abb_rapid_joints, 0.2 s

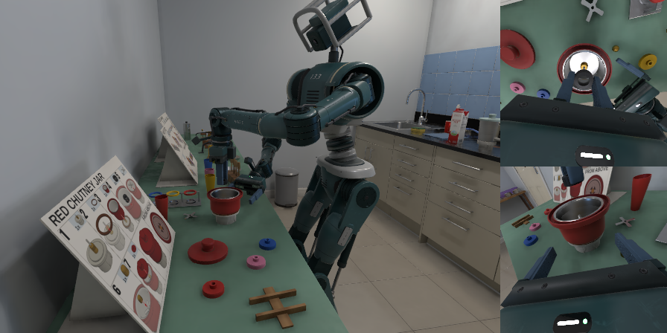R joints 25 20 -77 95 -38 -24 -107, 418 108 61, 64 72 -27, 74 -67 -1, 110. L joints 71 38 -78 96 75 -91 -148, 477 164 152, 1 0 -100, -42 -91 0, 33. Torso joints 444. Base. Camera 557 1110 463, -18 -95 -27, -98 18 0
T_ROB_R: MoveAbsJ [25.2,20.3,-76.5,95.4,-38.4,-24.3,-106.8], vmax, fine, tool0;
T_ROB_R: g_MoveTo 110.0;
T_ROB_L: MoveAbsJ [70.7,37.9,-78.2,96.1,74.7,-90.9,-148.3], vmax, fine, tool0;
T_ROB_L: g_MoveTo 32.8;
Set_torso [443.9];
Set_base [0.0,0.0,0.0];

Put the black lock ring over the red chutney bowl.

T_ROB_R: MoveAbsJ [24.4,19.7,-76.0,94.2,-39.7,-23.6,-106.2], vmax, fine, tool0;
T_ROB_L: g_MoveTo 19.7;
Set_base [0.0,0.1,0.0];
